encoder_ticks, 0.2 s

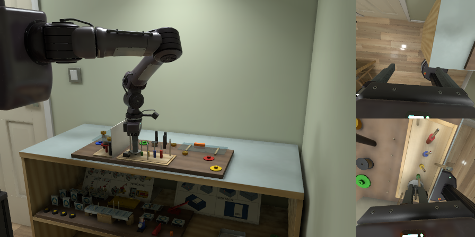R joints 90 52 -120 105 -60 -8 31, 423 -253 54, 0 0 -100, -94 -33 0, 12. L joints 142 57 -147 93 -78 25 115, 481 421 290, 0 0 -100, 0 -100 0, 110. Torso joints 837. Base. Camera -648 -799 497, 92 31 -25, 32 -95 0
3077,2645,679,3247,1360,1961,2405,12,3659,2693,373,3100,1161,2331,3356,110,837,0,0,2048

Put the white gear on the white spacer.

3073,2641,679,3242,1363,1961,2403,27,3658,2693,373,3100,1161,2331,3356,110,838,0,0,2048
